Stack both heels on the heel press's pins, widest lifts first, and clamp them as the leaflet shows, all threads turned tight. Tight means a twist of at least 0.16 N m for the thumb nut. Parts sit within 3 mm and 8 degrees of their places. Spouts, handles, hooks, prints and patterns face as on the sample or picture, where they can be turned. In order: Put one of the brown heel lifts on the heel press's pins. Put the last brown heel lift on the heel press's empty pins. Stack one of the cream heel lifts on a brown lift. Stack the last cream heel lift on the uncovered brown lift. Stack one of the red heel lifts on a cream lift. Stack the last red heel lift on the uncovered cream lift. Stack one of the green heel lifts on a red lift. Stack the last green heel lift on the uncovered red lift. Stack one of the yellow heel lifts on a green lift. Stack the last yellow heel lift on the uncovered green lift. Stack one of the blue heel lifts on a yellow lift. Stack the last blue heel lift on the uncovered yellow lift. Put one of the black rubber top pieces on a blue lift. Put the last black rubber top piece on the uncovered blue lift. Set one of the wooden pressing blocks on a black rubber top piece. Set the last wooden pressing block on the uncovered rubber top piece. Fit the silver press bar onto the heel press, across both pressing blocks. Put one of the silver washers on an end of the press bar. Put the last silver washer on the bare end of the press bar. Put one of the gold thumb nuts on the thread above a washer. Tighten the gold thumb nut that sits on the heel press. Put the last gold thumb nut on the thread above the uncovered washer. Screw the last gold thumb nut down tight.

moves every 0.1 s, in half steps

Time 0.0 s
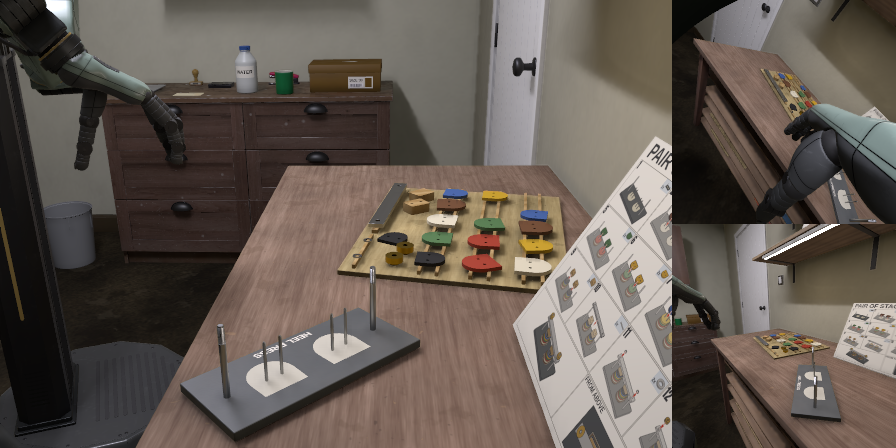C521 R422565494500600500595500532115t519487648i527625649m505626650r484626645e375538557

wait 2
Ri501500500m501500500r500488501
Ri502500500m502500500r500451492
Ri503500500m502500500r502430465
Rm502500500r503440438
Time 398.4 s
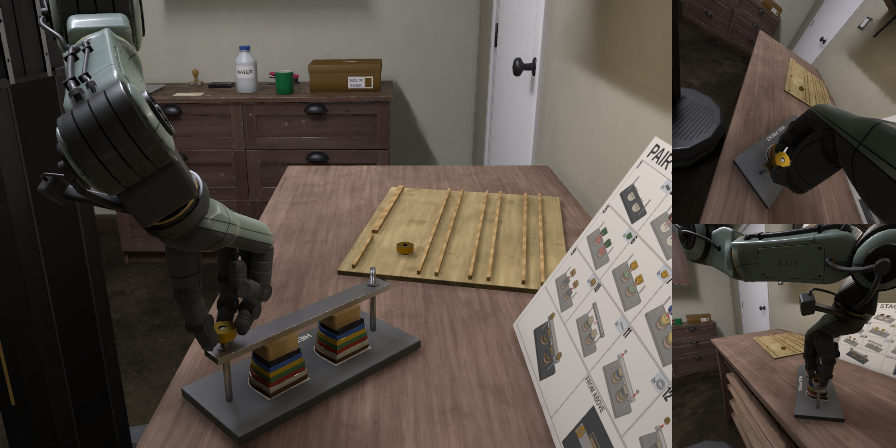C521 R471588400500600500548500588020t520536648i530575650m508576649r487552568e433510449

hold
R499500502500516500500
R499500502500534500500t501511498m500495499
R497502500500558500500
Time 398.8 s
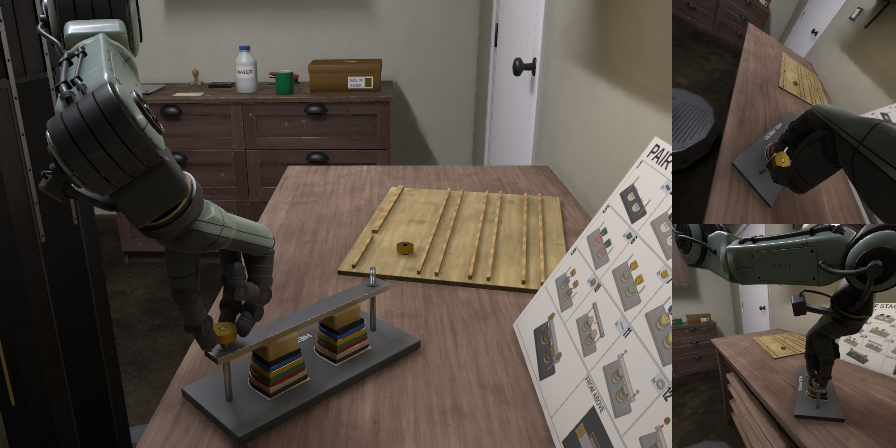C521 R471588400500600500556500583020t519536648i530575650m508576649r486552568e430513452

R497502500500578500500
R499502502498588499500t502509498i500495499m500494498
R500502500498590499500
R500502500498586499500
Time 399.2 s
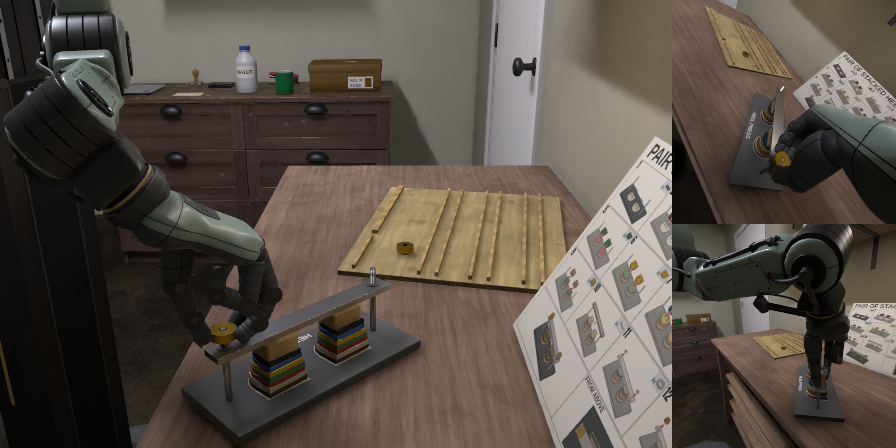C521 R471588400500600500595500530021t519536649i531575650m508577650r486552568e422525468

R498502499498584499500
R498502499500580500500
R500502500500576500500
R500502500498570499500
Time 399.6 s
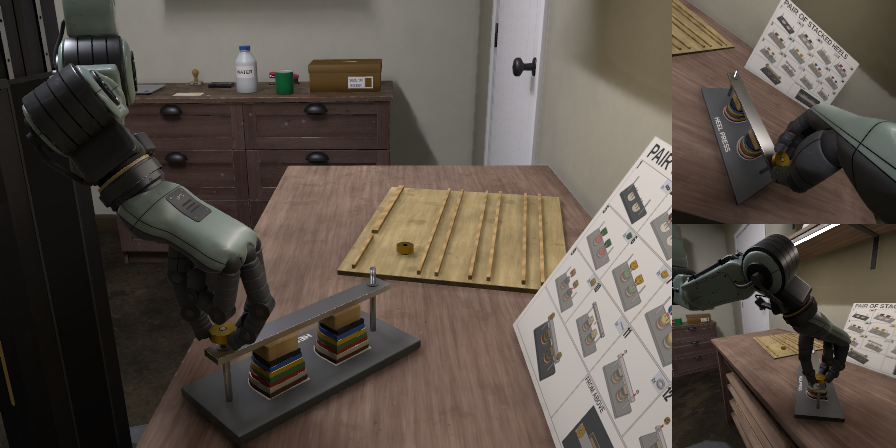C521 R471588400500600501595501469020t519536649i532575650m508577650r486552568e418533486

R498500499497564500500
R498500499497562500500
R498500499497560500500
R498500499499556502500
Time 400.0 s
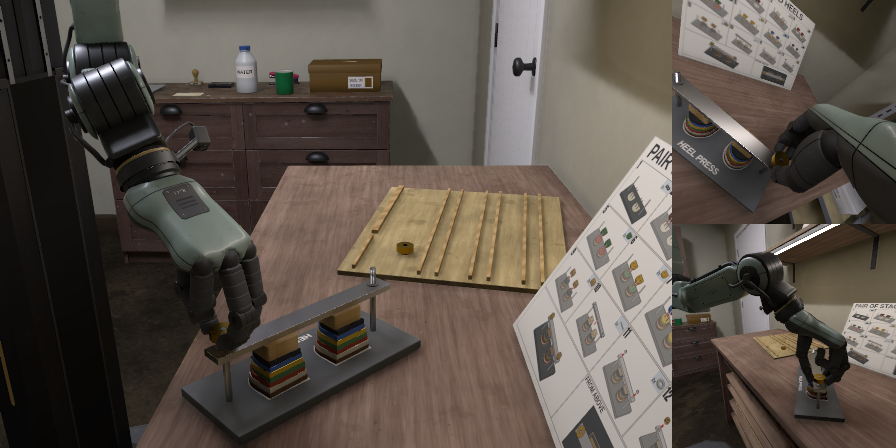C521 R471588400500600500574500433020t520536649i532575650m508577650r486552568e416535498

R498500499500554500500
R498500499498554499500
R500500497499552502500
R500500497499552502500
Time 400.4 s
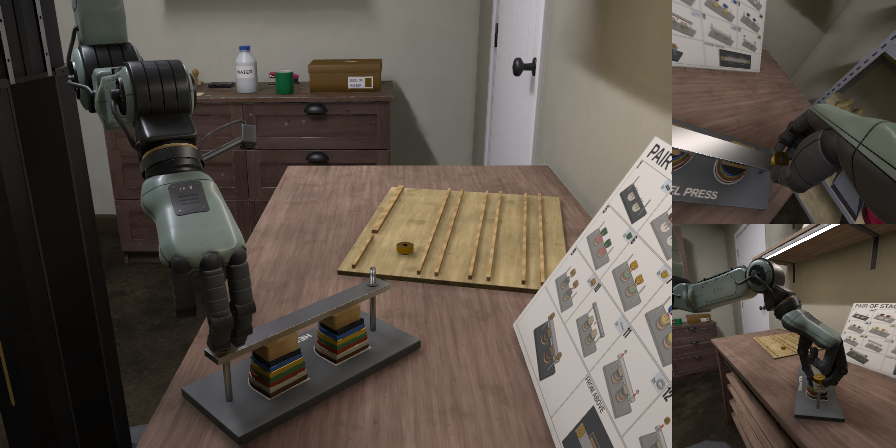C521 R471588400500600500536500407020t520536649i532575650m508576650r487552568e416536502

R498500499500552500500
R498502499500554500500i498495498m500497499
R498502499500556500500
R498500499500558500500
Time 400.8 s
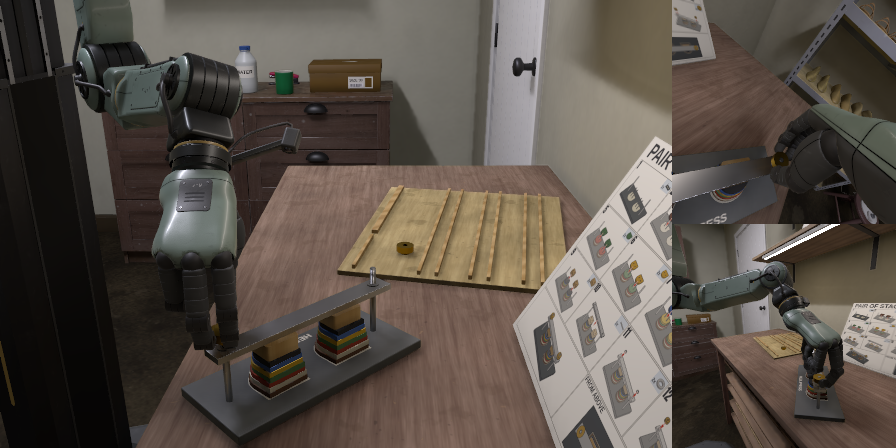C521 R471588400501600500494500400020t520535649i531575650m508575649r486552568e419536501

R498500499502560501500
R498500499502566501500
R498502499502572501500
R498502499502576501500
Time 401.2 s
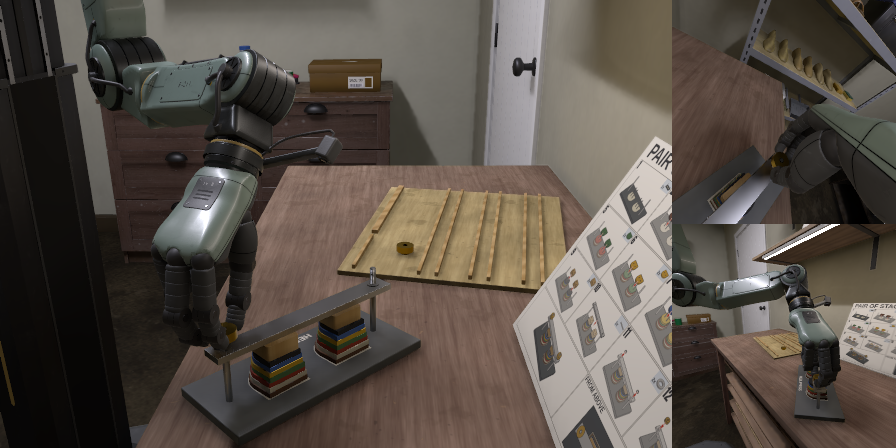C521 R471588400501600499447500415021t519535649i531575649m508575649r487552568e427533494

R498500499502580501500
R498500499502584501500
R497502497504584501500
R497500497504582501500
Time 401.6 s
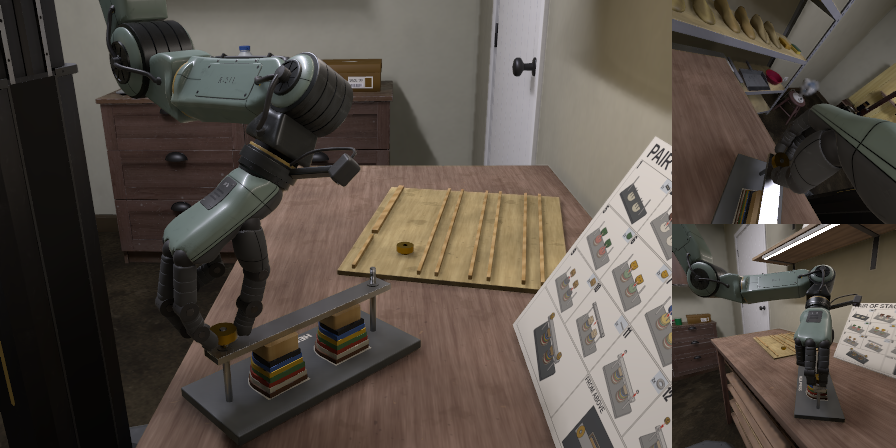C521 R471588400501600499407500463021t518535649i531574649m508575649r487552568e440526480

R497500500503580500500
R497500500503564500500i499497499m501498499
R497500500503546500500
R497500500503524500500
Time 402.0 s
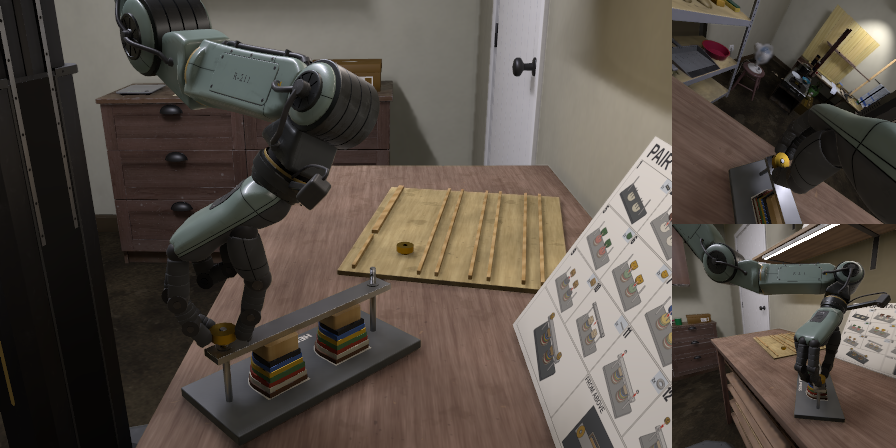C521 R471588400500600499401500511021t517535649i530574649m508575649r487552568e448517467

R497500500503508500500t504512497m500498499
hold
hold
R499500502503496500500t503506499i500498500m500499500
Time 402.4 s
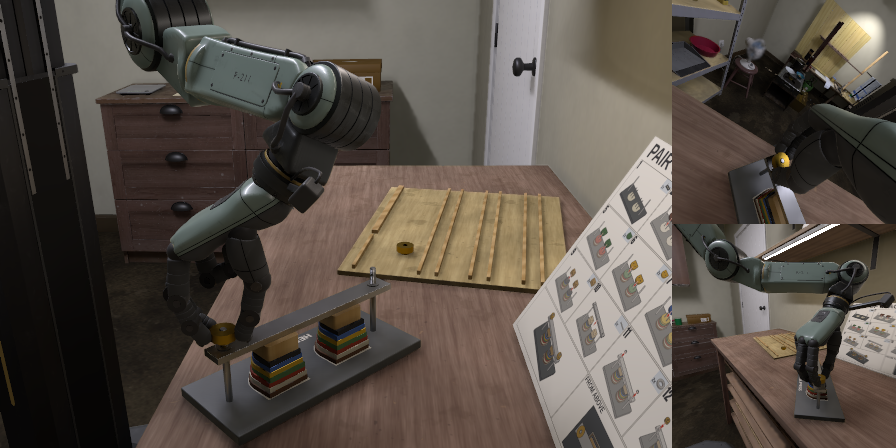C521 R471588400500600499401500514021t517535649i530574649m508576649r487552568e449516466

R500500500503488500500t500501500i500499500m500499500
R500500500503472500500t500499500i500501500m500501500
R500502500500452500500
R500502503500434500500t500499500i500501500m500501500
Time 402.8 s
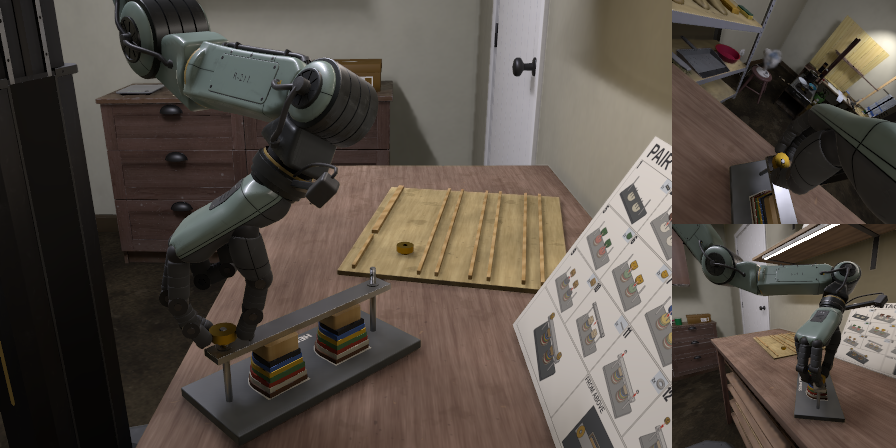C521 R471588399500600500400500492024t518533649i530575649m508577649r487552568e446520471

R499502504500422500500i500502500m500501500
R500502503500416500500t499496500i500505500m500504500
R500500503500414500500t500494499i500508500m500506500r500498505
R500500503500416500500t501496499m500506500r500497508
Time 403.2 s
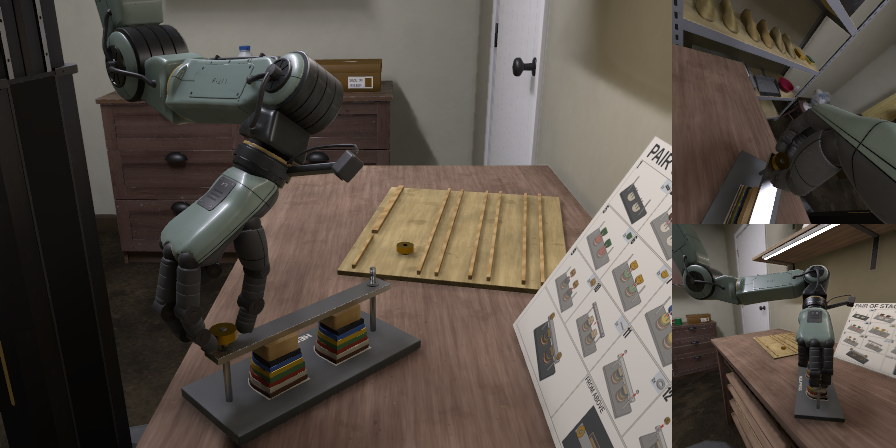C521 R471588400500600500423500436032t517529649i530580649m508581649r487552569e434530487

R499502502500420500500r500497508
R500502500498424499500r500499506
R500502500500428497500t501500500r500499504
R499500502501436498500r500500503
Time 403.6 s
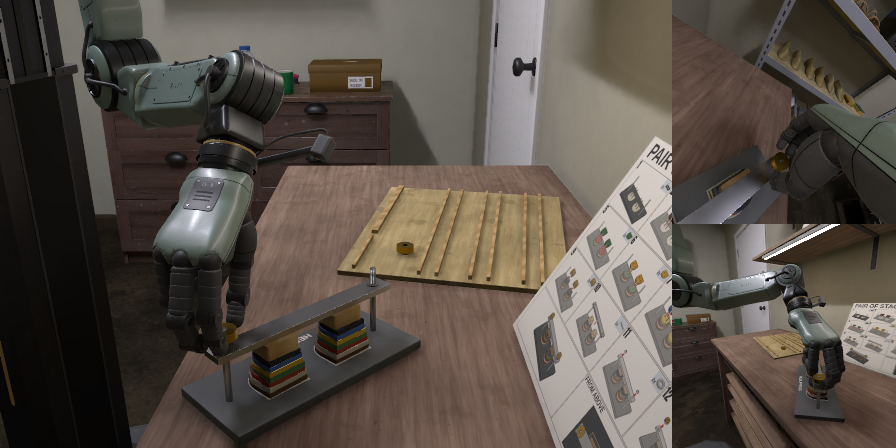C521 R471588400499600500466500406037t519528648i531584650m508584650r487549577e423535498

R499500502500440500500
R500502500498442499500r500500501
R500500500500444497500
R502500501500446497500
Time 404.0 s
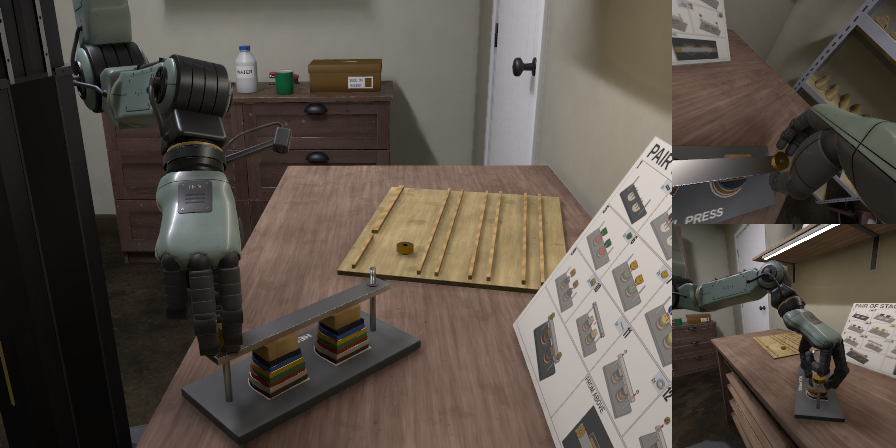C521 R471588400499600500517500401037t519528648i531584650m508584650r487548579e417536502

R500500500498448499500
R500502500500448500500
R500502500501448498500
R500500500501448498500
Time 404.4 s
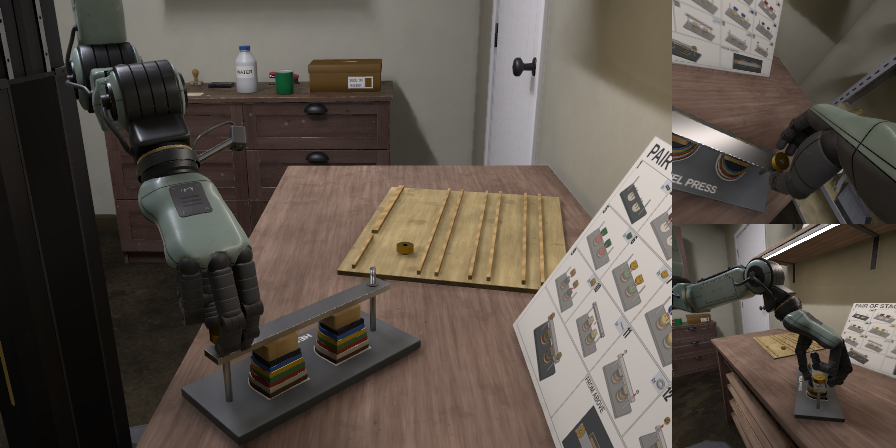C521 R471588400500600500555500416037t519528648i531584650m508584650r487548579e416536501

R500498500500446500500
R500500500500446500500
R500502500500444500500
R498500499502440501500
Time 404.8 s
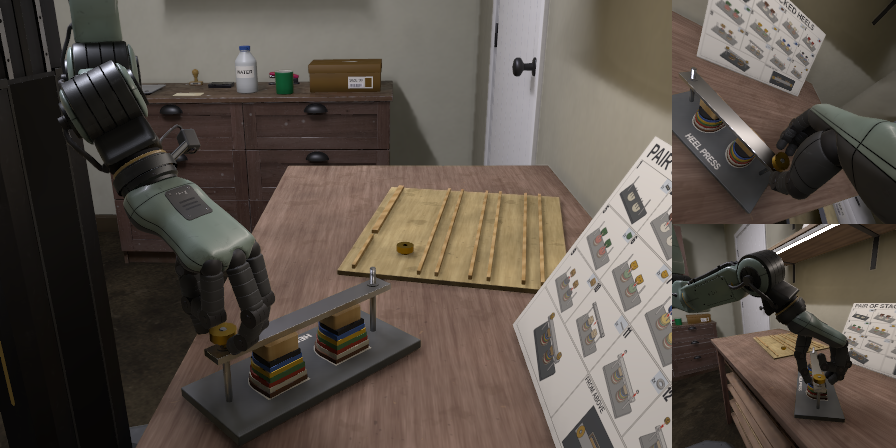C521 R471588400500600499584500446037t519528648i531584650m508584650r487548579e416535494

R498500499502436501500
R500500500500432500500
R500500500502426501500
R500500500502422501500
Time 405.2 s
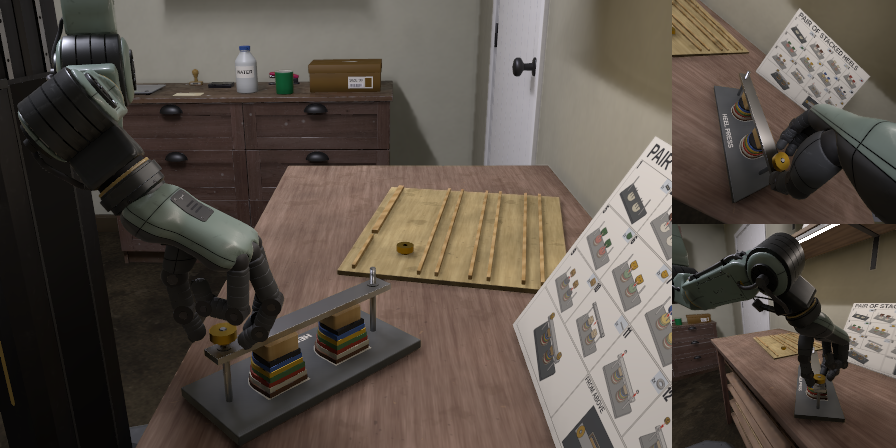C521 R471588400500600499600500497037t519528648i531584650m508584650r487548579e419530479

R500500500503418500500
R500500500502414501500
R500498500502412501500
R500500500503414503500
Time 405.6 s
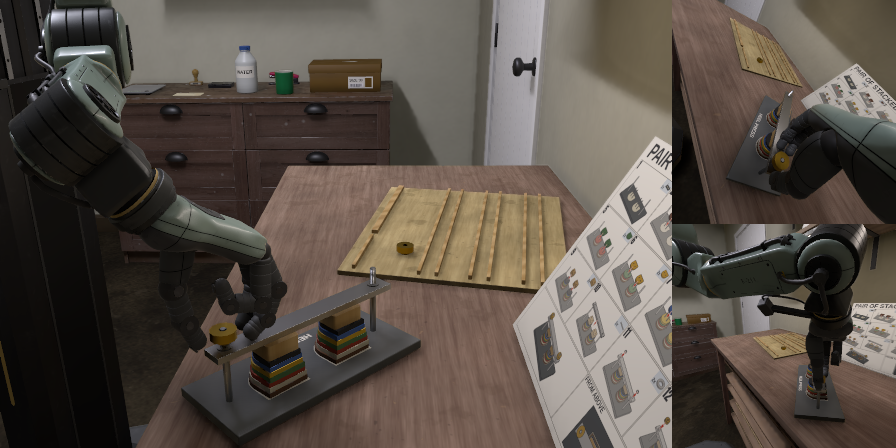C521 R471588400501600499581500558037t519528648i531584650m508584650r487548579e425520460

R500498500500418503500
R500498500500432503500
R500498503500452503500
R500498503500474503500
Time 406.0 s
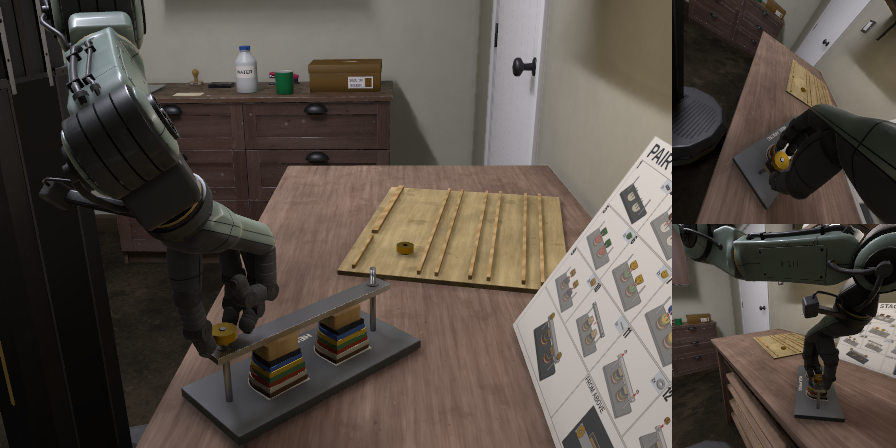C521 R471588400501600500542500591037t519528648i531584650m508584650r487548579e434509448

hold
hold
hold
hold
Rt500504500i500497500m500496500
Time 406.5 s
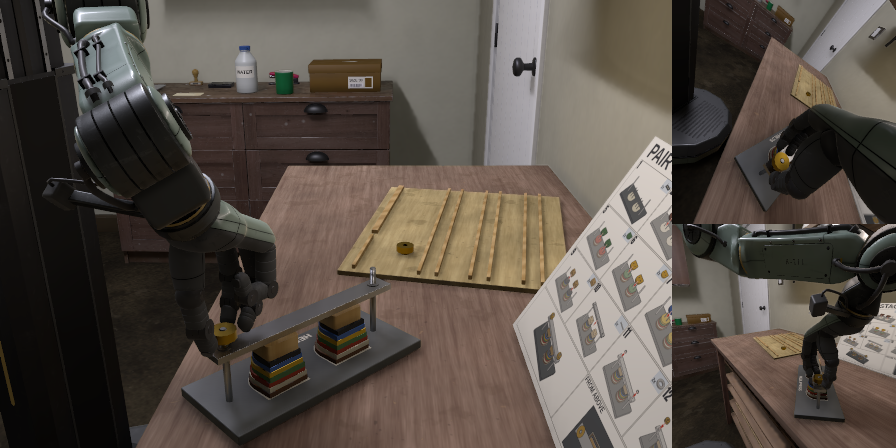C521 R471588400500600500539500592037t519528648i531584650m508584650r487548579e435508447

hold
Ri500496500m500496500
Rt500503500i500496500m500496500
Rt500503500m500496500
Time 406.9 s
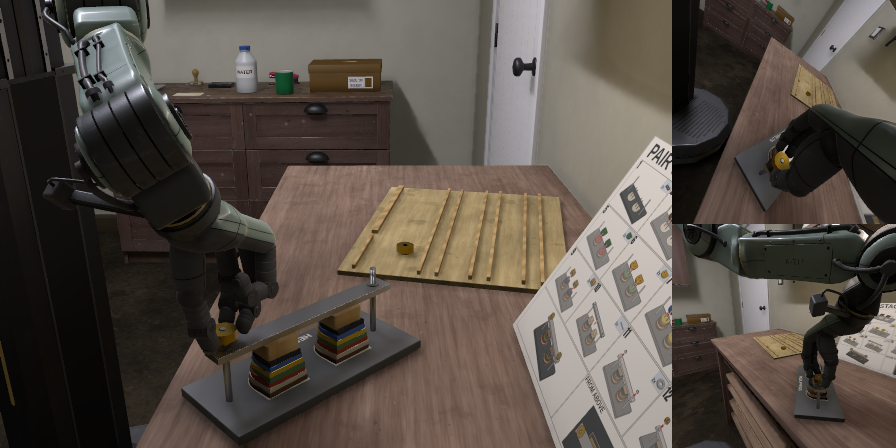C521 R471588400500600500539500592029t519532648i531580650m508579650r487548579e435508447

Ri500496500m500496500
Rt500500501i500496500m500496500
Rt500498500m500496500
Rt500501500i500501500m500501500
Rt500505499i500499500m500499499r500500499
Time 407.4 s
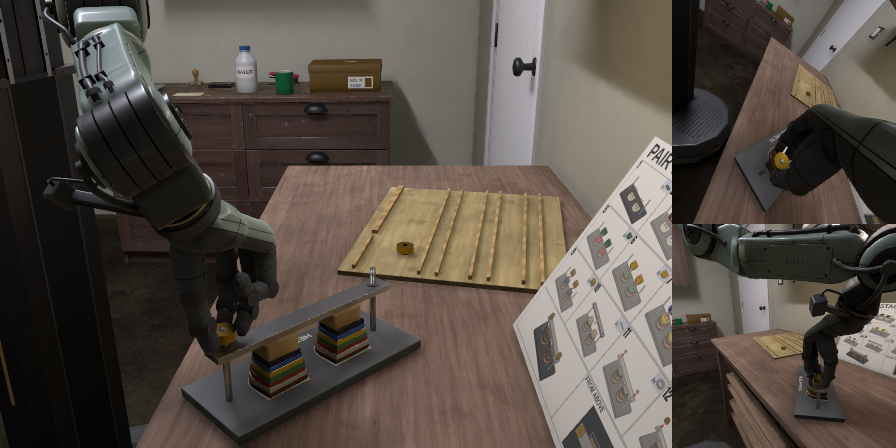C521 R471588400500600500539500592025t519532649i531576650m508575650r487548579e435508447

Rt501507499m500498499r500500496
Rt501505499
R500500500500518500500t501506499i500497499m500497499r500500496
R500500500500542500500t500506499r500500497
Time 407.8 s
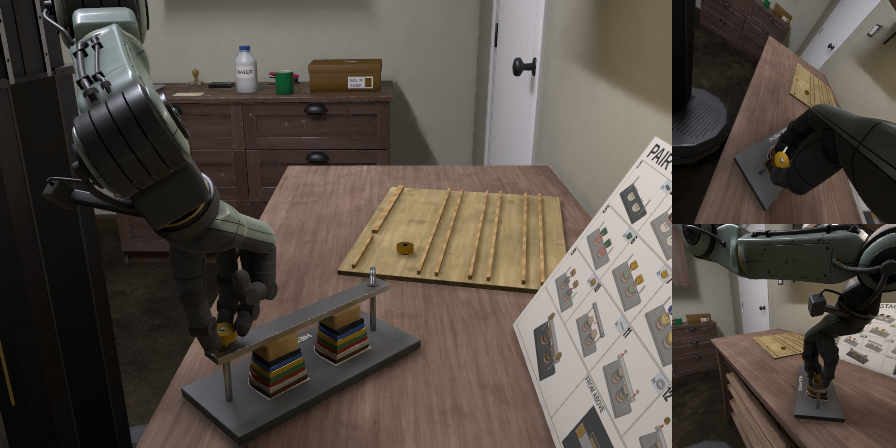C521 R471588400500600500544500590022t520534649i531576650m508575649r487548575e434509448

R499500502500564500500t500507498i499496499m500496499r500500497
R499500502498580499500t501509498i499496499r500501497
R499500502498586499500t502510498m499495499r500501497
R499500502500588497500t502510498i499495499m499495498r500501497
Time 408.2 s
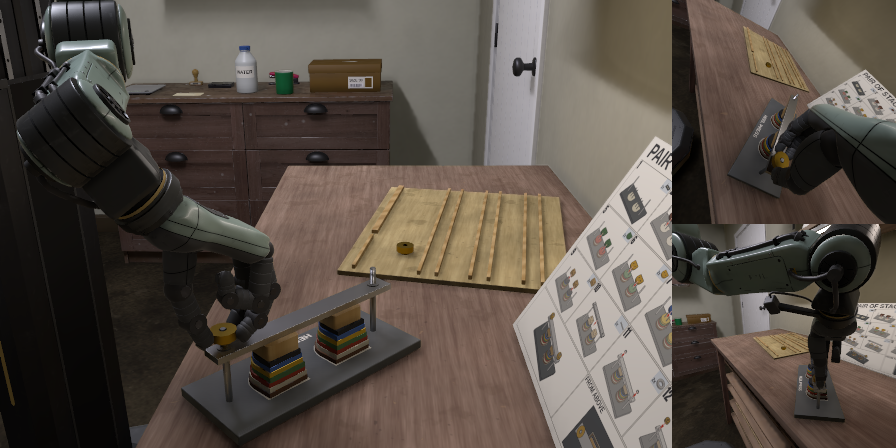C521 R471588400499600500586501552021t518535648i531576650m508575650r487549572e425521462

R499500502500588497500r500501497
R499500502500586500500m500495498
R500500500499582502500r500501498
R502500501497576500500
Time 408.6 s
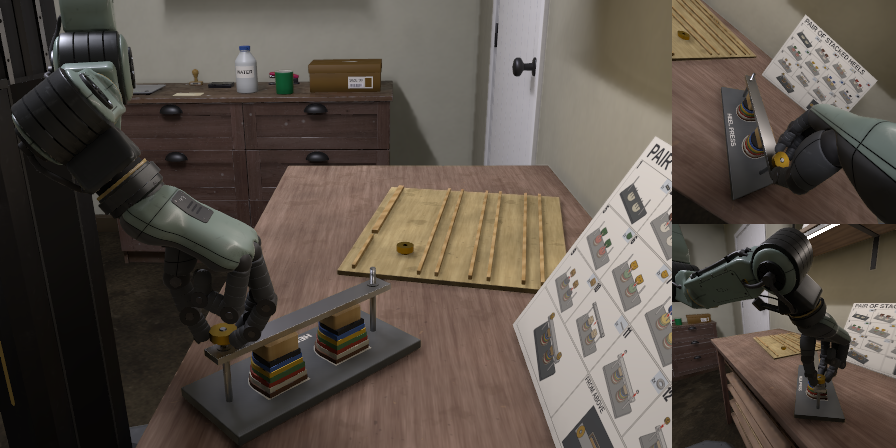C521 R471588400499600501599501488021t519535648i531576650m508575650r487550568e419531481

R500500503498572499500
R500500500498568499500
R500500500497562500500
R502500501499558502500
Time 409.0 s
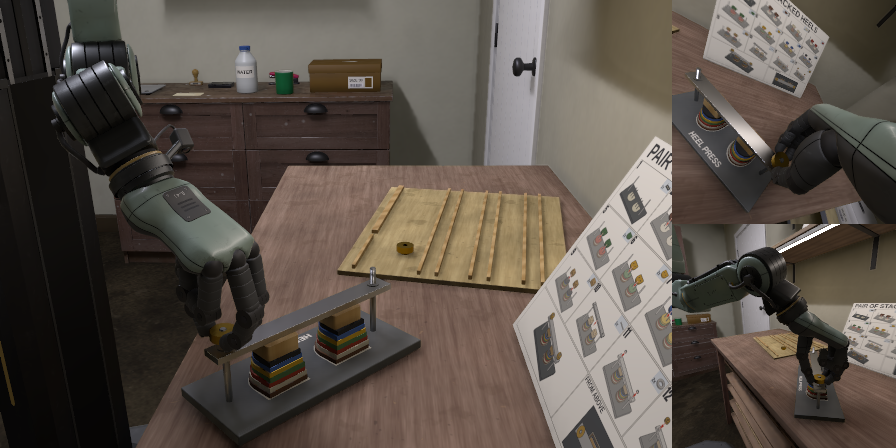C521 R471588400500600501580500440021t519535649i531576650m508574650r487551568e416535495

R502500501499556502500
R500500500497554500500
R500500500497554500500
R502500501499554502500
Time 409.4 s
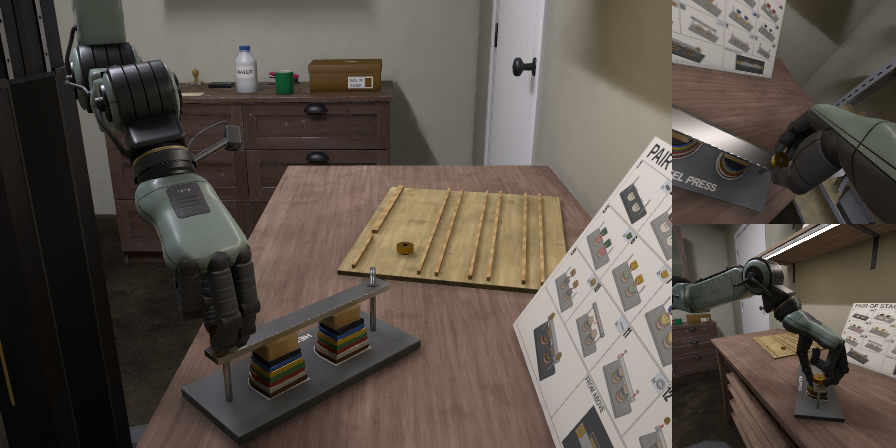C521 R471588400500600500548500412021t519535649i531576650m508574650r487551568e416536502

R502500501500554500500
R500500500500554500500
R500500500500554500500
R502500501502554501500
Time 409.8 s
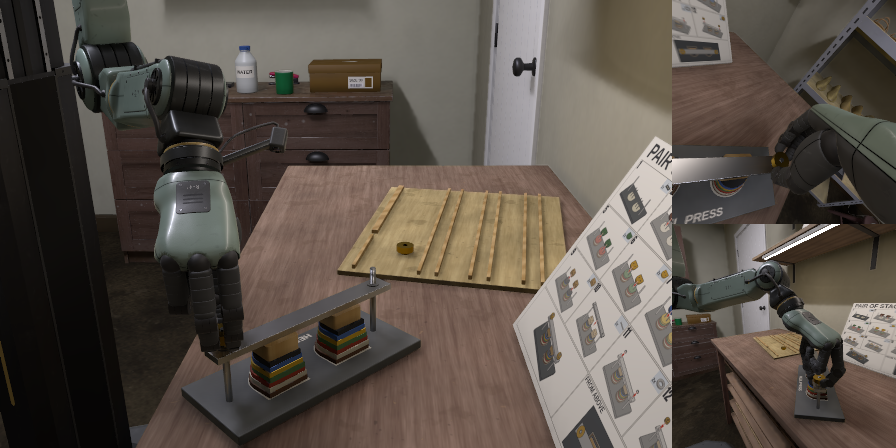C521 R471588400501600500508500400021t519535649i531576650m508574650r487551568e417536502

R503500500502558501500
R501500498500562500500
R500500500500564500500
R502500501502568501500
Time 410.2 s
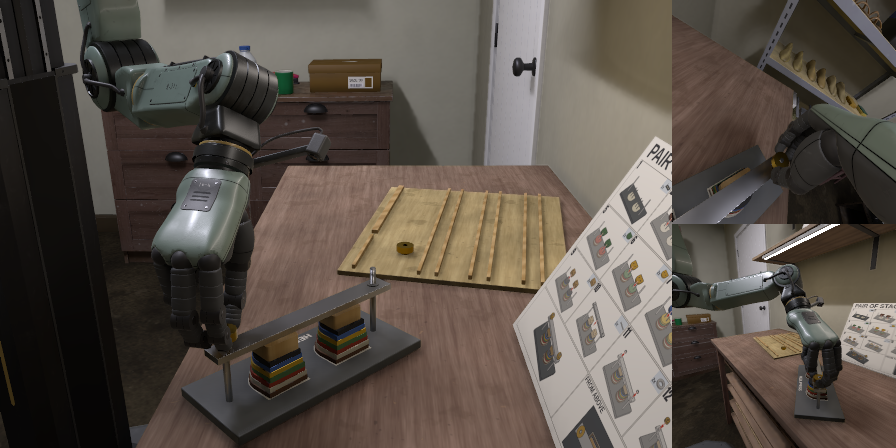C521 R471588400501600500462500407021t519535649i531576650m508574650r487551568e424534497

R501500498502574501500
R501500498502578501500
R501500498502582501500t503511497i499495498r500501500
R501500498503582500500
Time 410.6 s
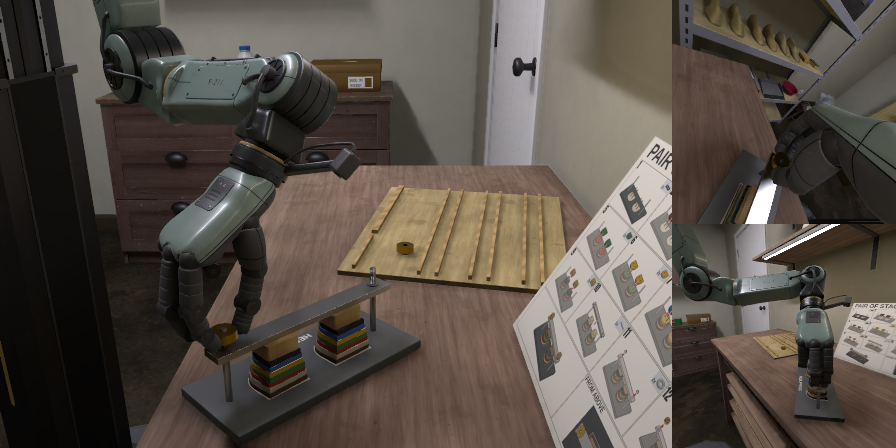C521 R471588400500600499417500445021t519535649i531575650m508574649r487551568e436529485

R500500500503582500500
R501498498503582500500
R500498497503570500500
R498498499503550500500
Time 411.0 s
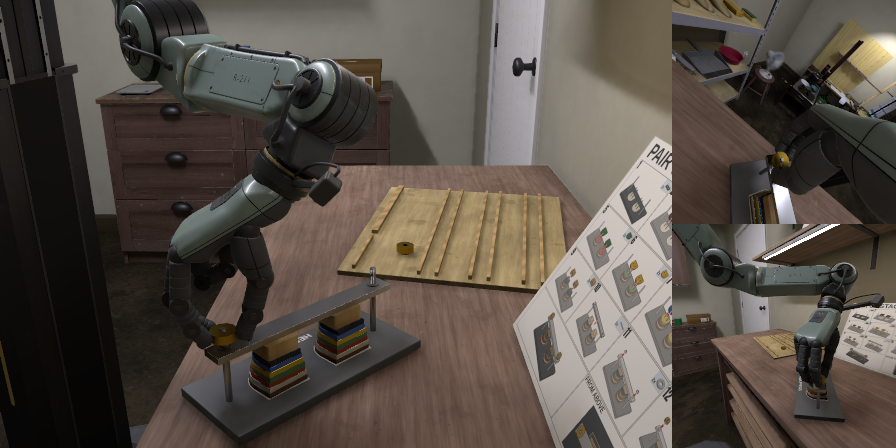C521 R471588400500600499400500501021t519535648i530576650m508574649r487552568e447519470

R498498499503530500500
hold
R500498500501502498500
hold
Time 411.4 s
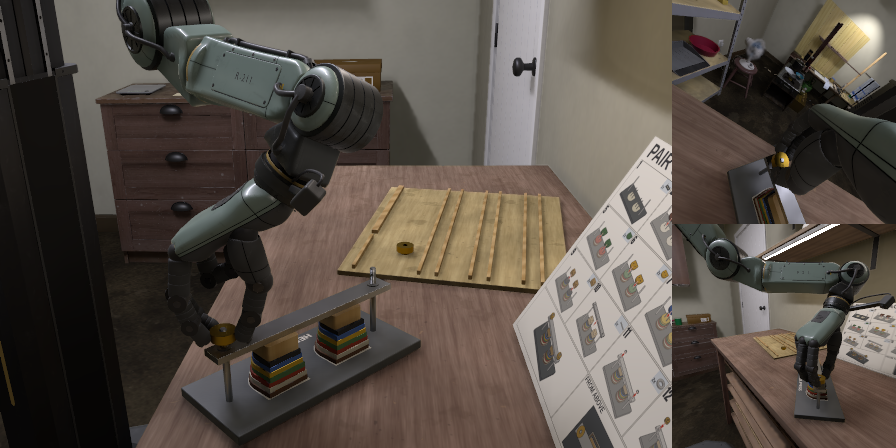C521 R471588400499600500401499514021t519535648i530576650m508574649r487552568e449516466

Rt502510498
R498498499500498500500t501505499i500498499m500498499
R498500499500494500500t499500500i500501500m500501500
R500500500500478500500t500499500
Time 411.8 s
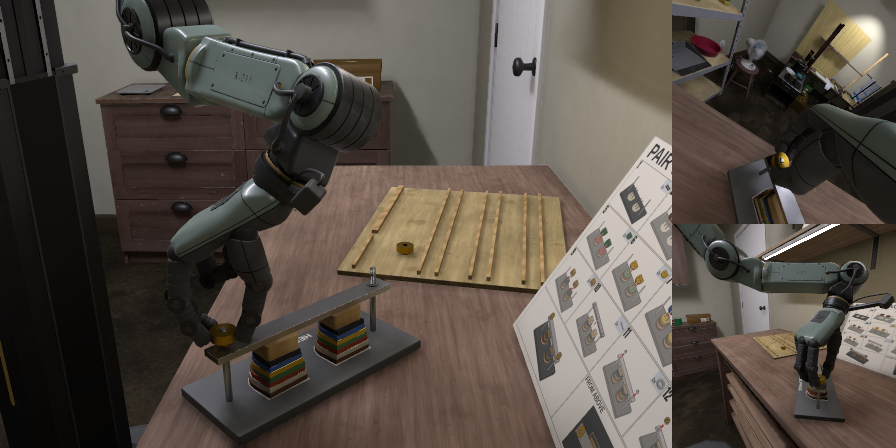C521 R471588400500600500401500512022t519534649i531576649m508574649r487552568e449516466

R500500500500460500500i500501500m500501500
R500502500500440500500t500499500i500501500m500501500
R500502500500426500500t500499500i500502500m500502500
R500500503500418500500t500495500i500505500m500506500r500499501
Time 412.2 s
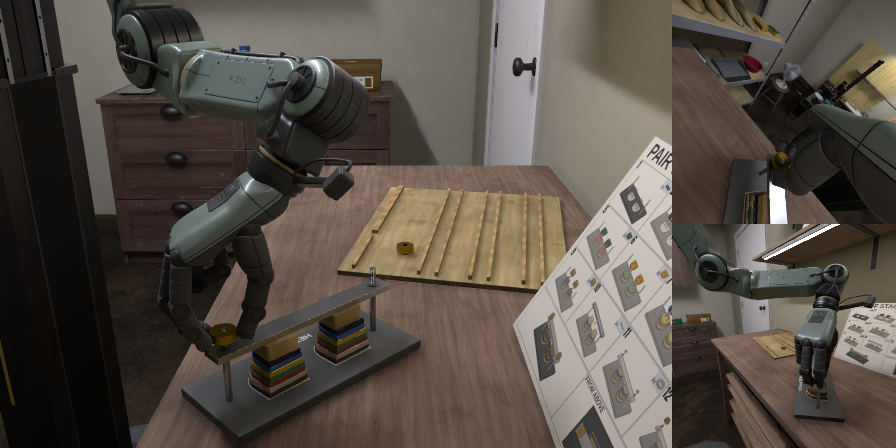C521 R471589400500600500403500477025t519533649i531577650m508576650r487552568e442524477

R500500503498416499500t500494500i500506500m500509500r500498506
R500502500498416499500t500496500m500507500
R498502499498420499500t500499500m500503500r500499507
R497500500498424499500r500499506
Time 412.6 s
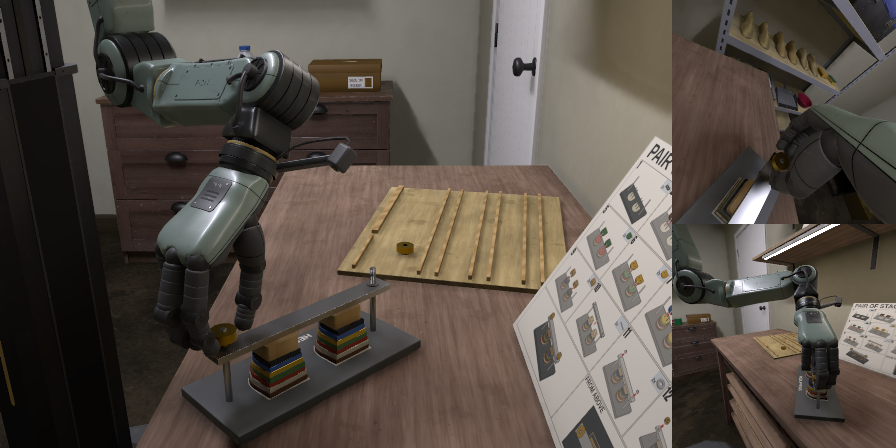C521 R471588400500600500442500418037t519528649i531584650m508585650r487550574e429533492

R499500502498428499500r500499505
R502502501498434499500r500499503
R502502501498440499500
R500502500500442497500r500500501
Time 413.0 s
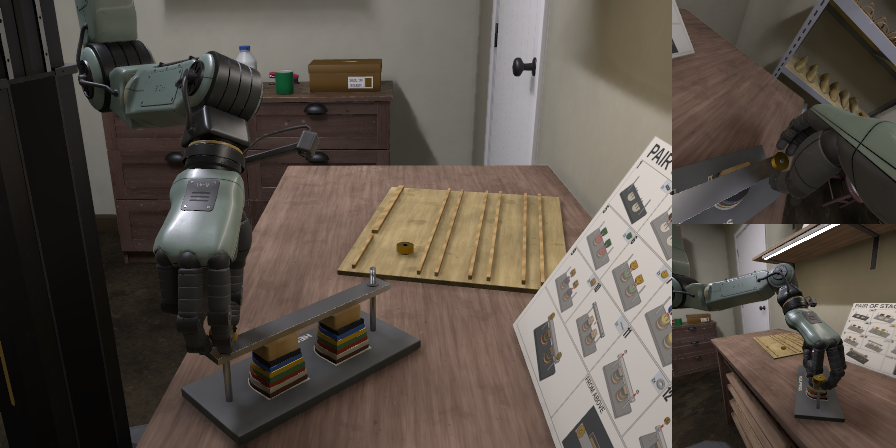C521 R471588400499600500491500400037t519528649i531584650m508585650r487548579e420535500

R498502499501444498500
R500502500500446500500
R500500500498448499500
R500500500500448497500
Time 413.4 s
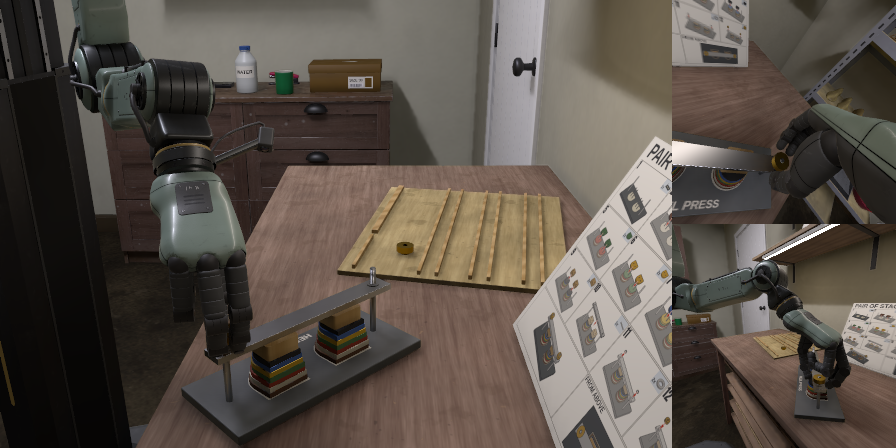C521 R471588400499600500533500405037t519528649i531584650m508585650r487549580e416536503

R500500500501448498500
R498500499500448500500
R498502499500446500500
R500500500500446500500
